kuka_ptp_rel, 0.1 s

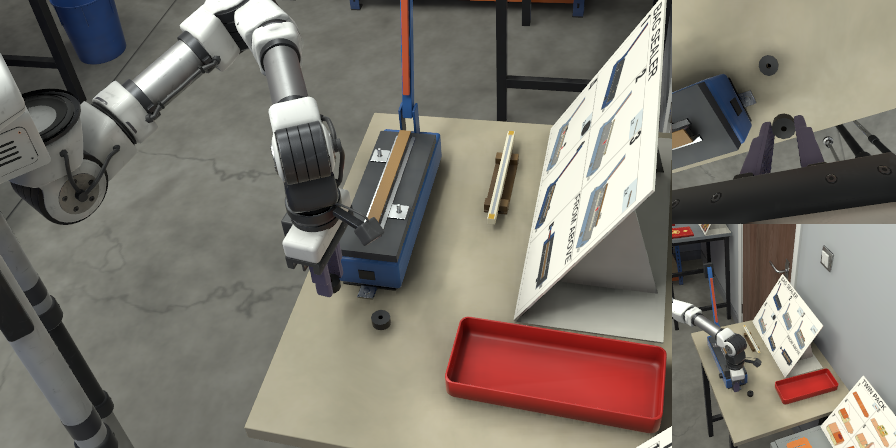R joints -15 105 81 123 72 90 -57, 497 -291 87, 0 1 -100, -79 -61 -1, 25. Torso joints 565. Base. Camera 224 -1037 941, 27 67 -69, 86 -48 -14

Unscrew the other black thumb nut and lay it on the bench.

PTP_REL {A1 0.32, A2 -0.94, A3 1.80, A4 0.51, A5 2.01, A6 -0.88, A7 2.09}
GRIP(15.9)
